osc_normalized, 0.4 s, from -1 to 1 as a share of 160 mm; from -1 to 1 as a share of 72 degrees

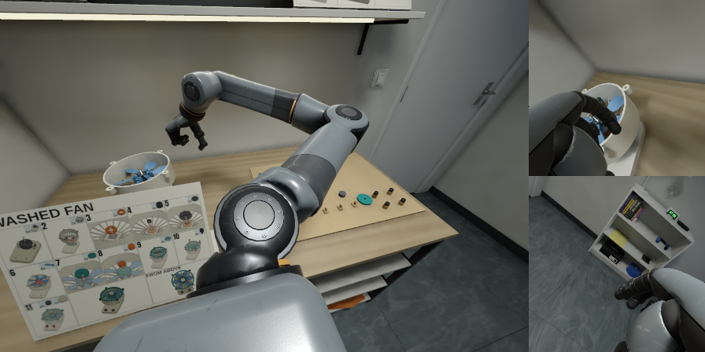R 436 -267 267, -1 0 -100, 100 1 -1, 96, tips 17 -13 122, 29 106 123, 6 107 125, -18 107 121. L -44 651 249, 2 5 -100, 87 -49 -1, 40, tips 17 -8 117, 27 -85 119, 6 -44 75, -13 -40 67. Base. Head 76 40. Camera 71 83 551, 19 75 -64, 97 -24 0

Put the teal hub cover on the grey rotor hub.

[0.000, 0.000, 0.000, 0.000, 0.000, 0.000, -1.00, 0.000, 0.000, 0.000, 0.000, 0.000, 0.000, 0.000, 0.000, 0.000, 0.000, 0.000, 0.000, 0.588, -0.159, -0.035, -0.001, 0.002, -0.379, 0.14, 0.000, 0.000, 0.000, 0.000, 0.000, 0.000, 0.000, 0.000, 0.000, 0.000, 0.000, 0.000, 0.000, 0.000, 0.000, 0.000, 0.000]
